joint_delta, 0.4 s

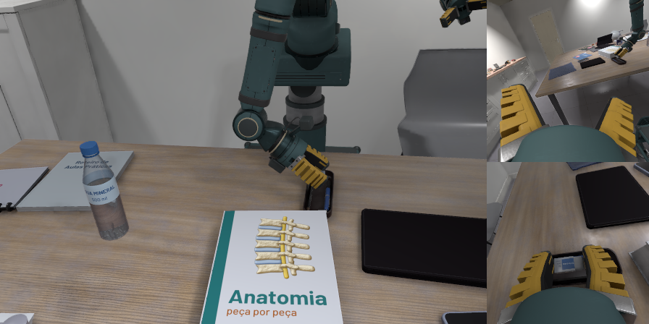R joints 90 45 -14 107 81 66 7, 121 -599 66, 79 0 -61, 0 -100 0, 43. L joints 22 48 10 105 63 69 5, 534 73 278, 2 -100 -7, -90 1 -44, 87. Torso joints 142. Camera 156 -1362 535, -23 84 -50, 97 23 -7

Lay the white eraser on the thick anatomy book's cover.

R504466491459509509595496 L500500500500500500500501
